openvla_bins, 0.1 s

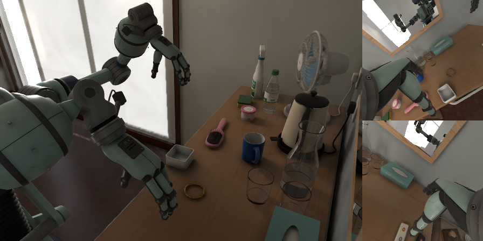R -68 146 558, 1 85 52, 87 25 -43, 96, tips 15 -12 123, 21 106 124, 4 106 125, -13 107 122. L -43 -141 934, 1 85 52, -87 -25 43, 96, tips 15 12 123, 21 -106 124, 4 -106 125, -13 -107 122. Camera 1445, -1 -85 -52

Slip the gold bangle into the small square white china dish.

128 128 128 128 128 128 255 128 128 128 128 128 128 128 128 128 128 128 128 128 128 128 128 128 128 255 128 128 128 128 128 128 128 129 128 128 128 128
